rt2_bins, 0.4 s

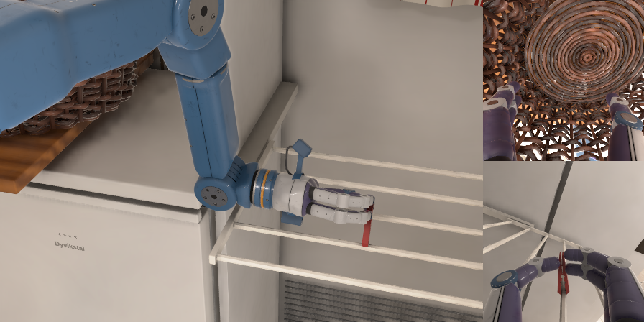R 489 -576 57, 0 -100 -3, -91 -1 41, 5, tips 0 -14 130, 12 9 131, -12 9 131. L 659 225 213, 0 0 -100, 0 -100 0, 126, tips 0 75 145, 12 -74 147, -12 -74 147. Camera -319 -629 625, 81 26 -52, 29 -96 -2

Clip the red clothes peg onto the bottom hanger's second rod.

0 128 128 128 128 128 128 230 128 124 128 128 132 128 128 134 130 128 128 128 128 128 128 0 128 128 128 128 128 128 128 128 128
